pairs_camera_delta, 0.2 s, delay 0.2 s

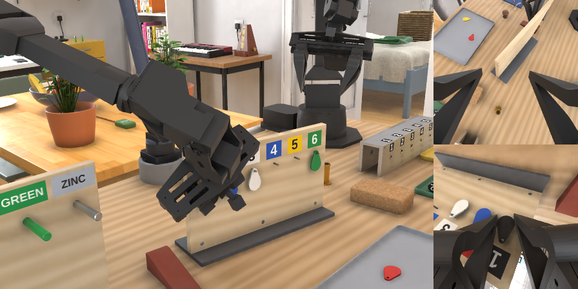R -6 79 714, 1 45 89, -72 62 -30, 23. L 188 -100 869, -27 91 -31, -92 -16 35, 66. Camera 402, -3 -95 -32

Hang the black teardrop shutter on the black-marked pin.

R: position x=-1 y=-1 z=+2 rotation rx=+0.6 ry=+0.0 rz=-0.6 grip=-10 | L: position x=+0 y=+0 z=+0 rotation rx=+0.0 ry=-0.1 rz=+0.1
